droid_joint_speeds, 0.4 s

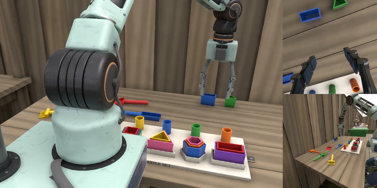R joints -1 45 -45 88 34 62 -48, 511 -258 866, 0 1 -100, -8 -100 -1, 75. Torso joints 275. Base. Camera -356 -208 1202, 89 23 -39, 26 -97 1

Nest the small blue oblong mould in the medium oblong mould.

[0.12, 0.50, 0.07, -0.99, 0.11, 0.42, 0.45, 0.46, 0.003, 0.000, 0.000, 0.000]
